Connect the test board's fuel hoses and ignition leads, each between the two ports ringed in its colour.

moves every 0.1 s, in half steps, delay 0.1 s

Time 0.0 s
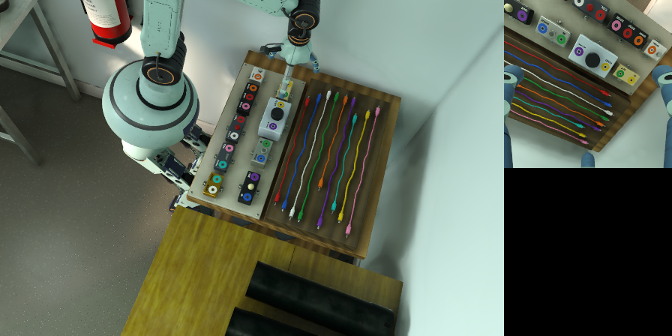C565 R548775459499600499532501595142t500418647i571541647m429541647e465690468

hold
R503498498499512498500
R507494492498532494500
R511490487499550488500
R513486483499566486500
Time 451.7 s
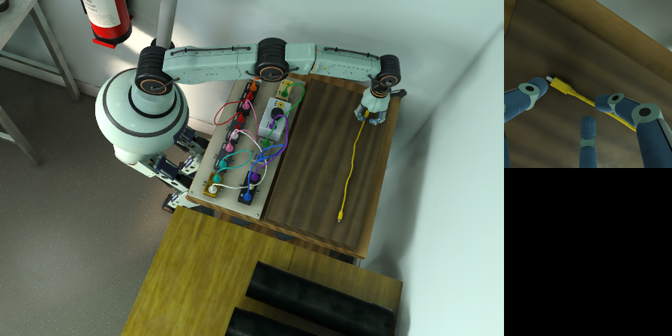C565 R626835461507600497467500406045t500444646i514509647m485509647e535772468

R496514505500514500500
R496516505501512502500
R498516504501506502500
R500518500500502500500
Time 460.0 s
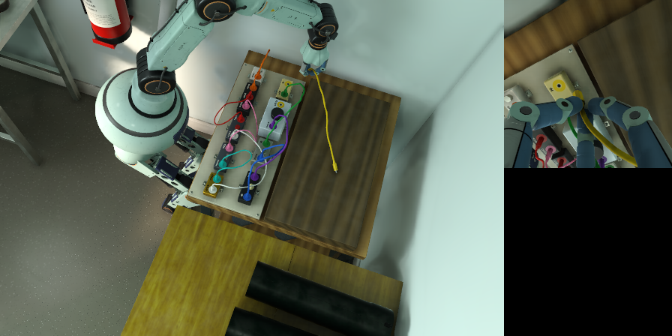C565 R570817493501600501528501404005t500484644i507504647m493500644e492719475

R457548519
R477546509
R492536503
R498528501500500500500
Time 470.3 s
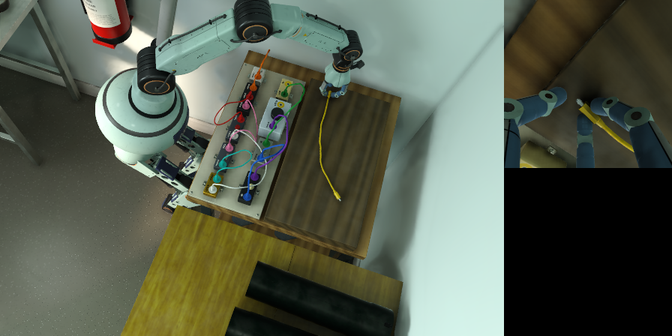C565 R597841490500600500493500400028t500463647i509508648m484505649e519741479

Rt500488500i505502500m497502500
Rt500492499i505501500m500502499
Rt500496499m501503499
Ri503500499m501503498
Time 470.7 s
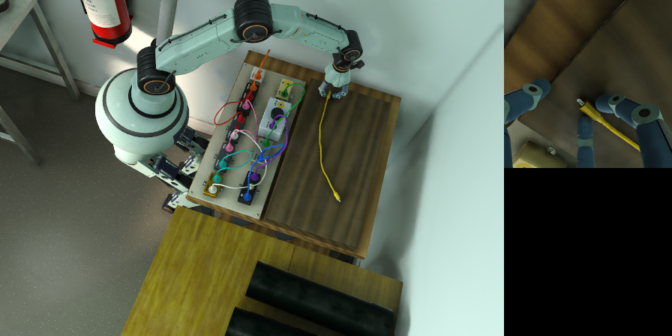C565 R597841490500600500493500400047t500445647i515510647m480508649e519741479

hold
Rm500501499
hold
hold
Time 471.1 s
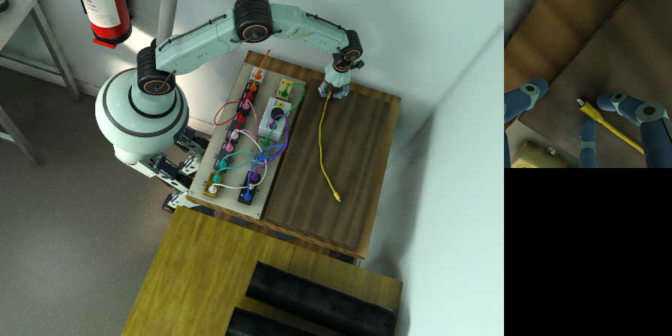C565 R597841490500600500493500400049t500444647i518510646m482510647e519741479

R499490496500502500500
R497478490502504499500
R495474479503506500500
R492478469501506502500
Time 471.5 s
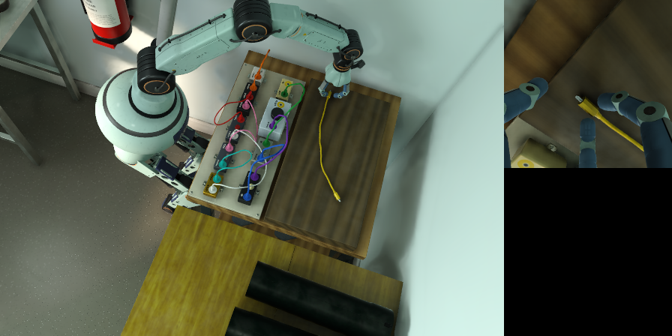C565 R597839489500600500492500400049t500444647i518510646m482510647e518740478

R492486466500506500500
R493490470500506500500
R493494478500504500500
R497496485500502500500
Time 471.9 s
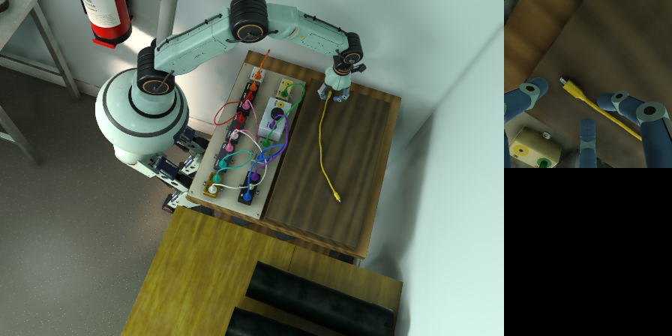C565 R595835483500600501487501401049t500444647i518510646m482510647e516738475

R498498491
hold
hold
hold
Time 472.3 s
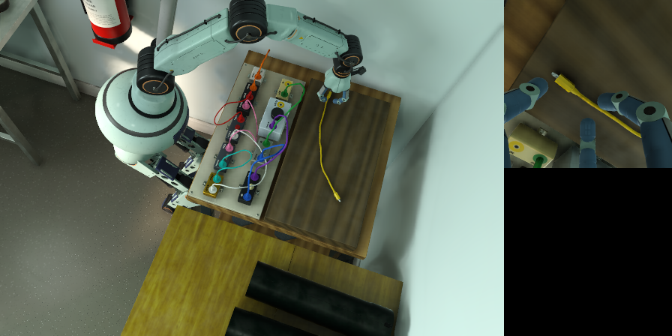C565 R594835480500600501486501401049t500444647i518510646m482510647e515737474

Ri497498500m503498500
hold
hold
hold
Rm501500500
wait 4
R497500500500510500500
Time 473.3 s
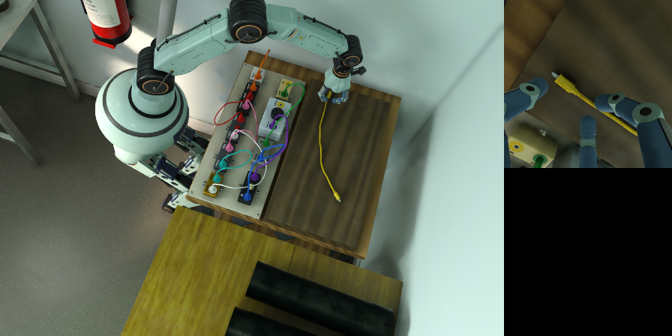C565 R594835480500600501486501401045t500444647i515509646m485509647e515737474

R496500501500518500500
R494500502500522500500
R494500502500524500500
R496500501500518500500
